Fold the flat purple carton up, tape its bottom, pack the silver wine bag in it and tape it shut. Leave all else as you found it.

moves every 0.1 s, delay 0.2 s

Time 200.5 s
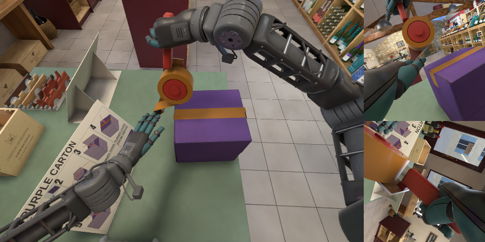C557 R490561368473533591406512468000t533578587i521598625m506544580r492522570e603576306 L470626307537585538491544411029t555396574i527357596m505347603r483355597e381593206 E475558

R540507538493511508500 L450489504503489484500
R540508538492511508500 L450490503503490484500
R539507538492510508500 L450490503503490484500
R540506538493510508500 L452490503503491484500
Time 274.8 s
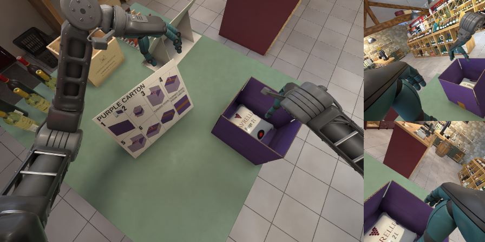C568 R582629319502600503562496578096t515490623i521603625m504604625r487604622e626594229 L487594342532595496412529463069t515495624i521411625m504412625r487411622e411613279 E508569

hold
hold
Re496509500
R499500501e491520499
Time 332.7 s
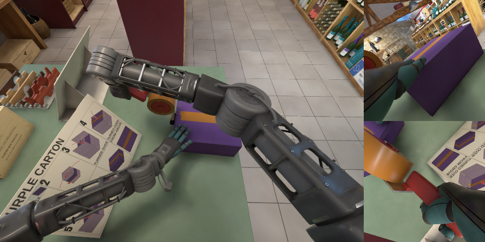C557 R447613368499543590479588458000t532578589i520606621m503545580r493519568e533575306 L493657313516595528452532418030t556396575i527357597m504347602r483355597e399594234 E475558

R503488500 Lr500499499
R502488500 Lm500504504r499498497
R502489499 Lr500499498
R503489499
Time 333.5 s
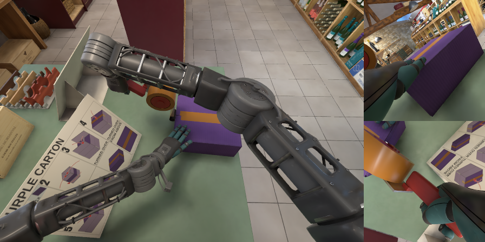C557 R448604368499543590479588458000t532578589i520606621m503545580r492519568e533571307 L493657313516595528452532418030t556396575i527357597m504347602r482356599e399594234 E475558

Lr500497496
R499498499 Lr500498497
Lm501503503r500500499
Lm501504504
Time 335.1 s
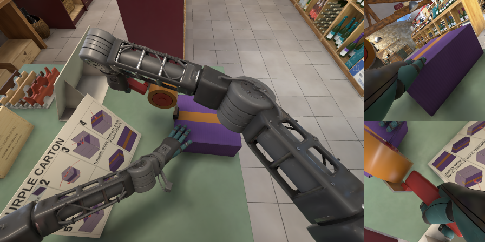C557 R448605368499544590481588457000t532578589i520606621m503546581r492520568e533572307 L493657313516595528452532418030t556396575i527357597m504346601r482355595e398594234 E475558

R493521503499500502500 Lm500503503r500501503
R491522502499500503500 Li499500501
R491522503500500504500 Lm500503503
R494519502 Lm500503504
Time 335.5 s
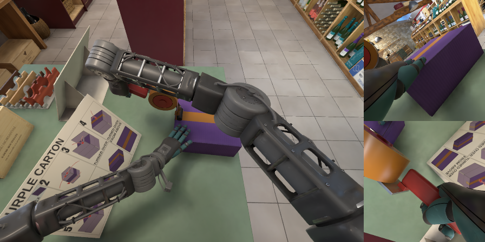C557 R446613369498545589479587456000t532578587i521605622m504547582r492521568e531575306 L493657313516595528452532418030t556396575i527356596m504346601r482355597e399595234 E475558

R499514501500500504500m500501496r500498495 Li500500499
R505509501m500502496 Li500503502m500504504
R511506500t499513482i499498500 Li500502501m500503503
R514504499 Li501500500m500503503
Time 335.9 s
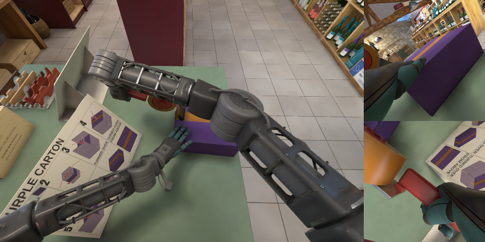C557 R445619370498545589478587455000t531578587i521604622m504548582r492522570e530578305 L493657313516595528452532418030t556396575i526357597m505346602r482355597e399594234 E475558

R515504498 Li500500501m500503503
R512503499
R509503500 Li500499500
R505502500
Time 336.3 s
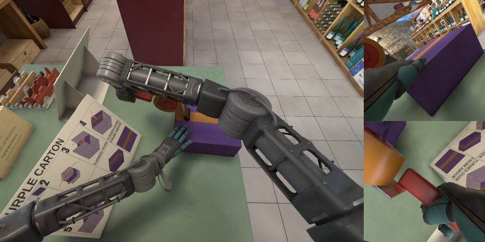C557 R451619369498546589479587455000t531578587i520602622m504549582r492522570e537580307 L493657313516595528452532418030t556396575i527357597m504347602r482355597e399595234 E475558

Lm500504504
hold
Lm500504505
Li500500499m500503504
R501499500502500506500
R502494499502500507500 Li500501500
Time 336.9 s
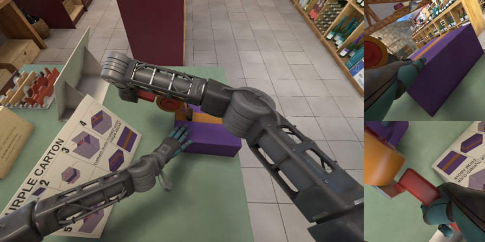C557 R452619369498546589479587455000t531578587i520602622m504549582r492522570e538580308 L493657313516595528452532418030t556396575i527356597m505347602r482355597e399594234 E475558

R502487499502500510500
R503480500503500512500 Li500500501m500504505
R504475500504500513500e529497508
R505473499504501514500
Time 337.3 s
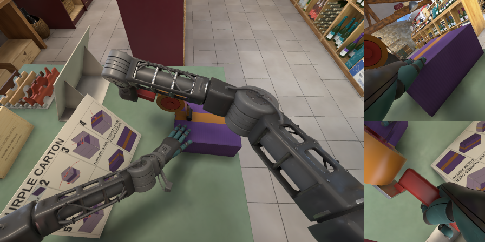C557 R453615369496544590474586456000t531578587i520602622m504549582r492522570e543579310 L493657313516595528452532418030t556396575i527357597m504346602r482355597e399594234 E475558

R505472499504501513500 L500501500
R504472500504500512500 Li500500499
R505472500504500512500
R506473499504501512500 Li500500499
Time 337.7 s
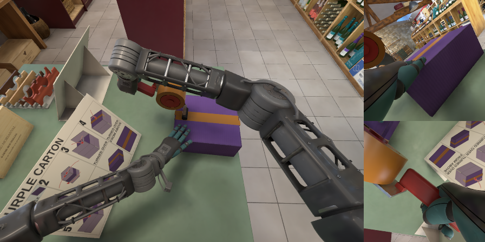C557 R454605369491539592462584460000t531578587i520603622m504548582r492521569e549577312 L493657313516595528452532418030t556396575i527356597m504347602r482355597e398594234 E475558

R508476499503501513500r500499497 L500499500
R510479499503500515500 L500494500i500500501m500504504
R513481499502500516500 L497487500499501500500m500504504
R514482499502500517500 L494482500500502500500
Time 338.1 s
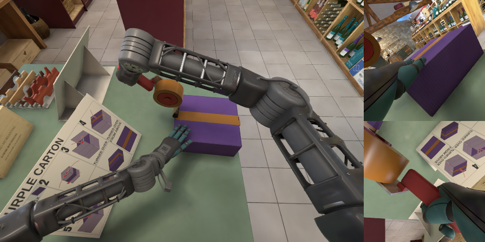C557 R457593369484531594444576465000t532578587i520603622m504547581r492520567e562578314 L493656313516595528452532418030t556396575i527356596m504347603r482355597e398593234 E475558

R514484499501500517500 L485479499502503499500m500497497
R515485498501500517500 L477479497504505498500i500499499m500496496
R517489498501500517500 L469481496505507497500e477478478
R518495498502500518500 L465483496506509497500i500499498m500499498e477474476
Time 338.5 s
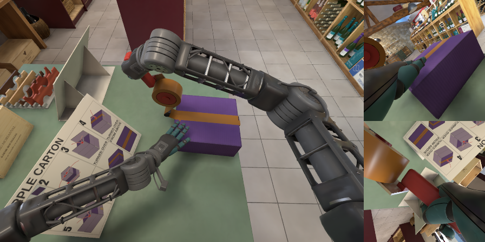C557 R462585368477523595426559468000t532578587i520603622m504547581r492520567e575584312 L489648313518594529450534420029t556396575i527356597m504349605r482355597e392587230 E475558

R520501499502500518500 L464483496507509497500
R520507499501500517500 L464483496506509496500
R515510499501500515500 L465484496505508496500i500499498
R508511499501500513500 L467486497505507497500i500499498
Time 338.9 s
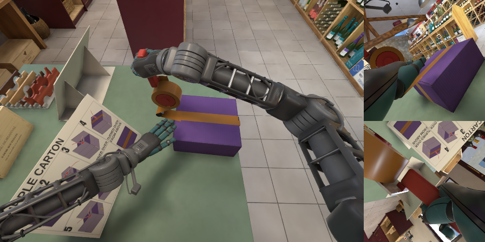C557 R471584367472513595412537469000t532578587i520603622m504548581r492520567e589592307 L475641311526590535442543431029t556396575i526357598m504347602r482355597e383576219 E475558

R501510500501500509500 L475490498504506498500
R497508501500500505500 L484493499502504499500
R497504501 L492496500501502499500
R499501501
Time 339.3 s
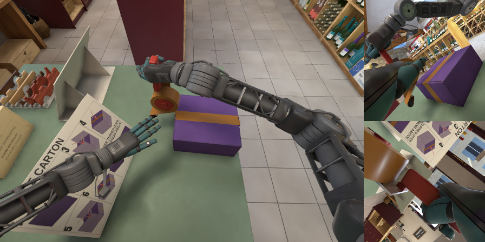C557 R474588367470506595407523470000t532578587i520603622m504548581r492520567e593598304 L463636310533587537438550440029t556396575i526359600m504347602r482355597e380569214 E475558

hold
R500500500499500500500
hold
hold
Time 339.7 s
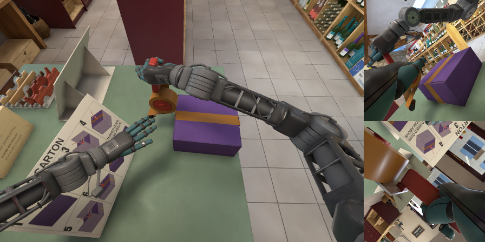C557 R473589367470505595407521470000t532578587i520603622m504548581r492520567e592600303 L461635310535586538437551441029t556396575i526359600m504347602r482355597e380568213 E475558

hold
R500499501 L500500501
R500498502 L500500502
hold
hold
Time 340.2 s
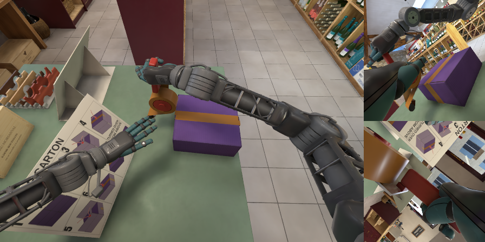C557 R473589367470505595407521470000t532578587i520603622m504548581r492520567e592600303 L461635310535586538437551441029t556396575i526359600m504347602r482355597e380568213 E475558

hold
R506495504498501501500
R513490509497502502500
R523483517496503504500
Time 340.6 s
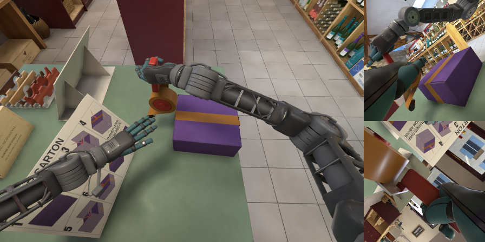C557 R473589368470506595407521470000t532578587i520603622m504548581r492520567e592600303 L461635310535586538437551441029t556396575i526359600m504347602r482355597e380568214 E475558

R532479523494505505500
R538480527493506506500
R541485528492507508500
R543496528491508509500
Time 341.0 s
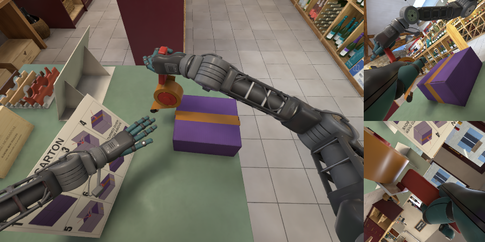C557 R482583374475509596405514473000t532578587i520603622m504548581r492520567e598596303 L461635310535586538437551441029t556396575i526359600m504347602r482355597e380568214 E475558

R545504527490509510500
R546508527489510511500
R546511528489510511500
R546511528489510511500
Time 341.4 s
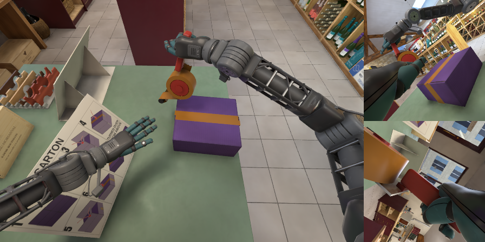C557 R501581386484518597401498484000t532578587i520603622m504548581r492520567e607593299 L461635310535586538437551441029t556396575i526359600m504347602r482355597e380568214 E475558

R546511528489510511500
R546511528489510511500
R546511528488510511500
R546511528488510511500
